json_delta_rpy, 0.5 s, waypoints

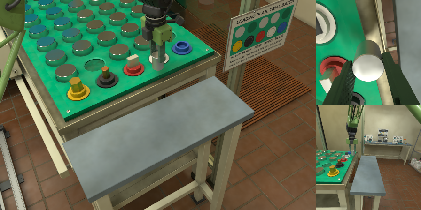R 952 3 121, -1 0 -100, -40 -92 0, 39. Base. Camera 265 -464 755, 57 39 -72, 54 -84 -4

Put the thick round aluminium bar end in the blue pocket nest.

{"arm": {"position": {"x": 146.1, "y": 8.9, "z": -2.2}, "rotation": {"roll": 0.0, "pitch": -0.4, "yaw": 0.0}, "grip": 0.28}, "base": {"forward": 0.1, "left": 0.2, "turn_left": 0.0}}
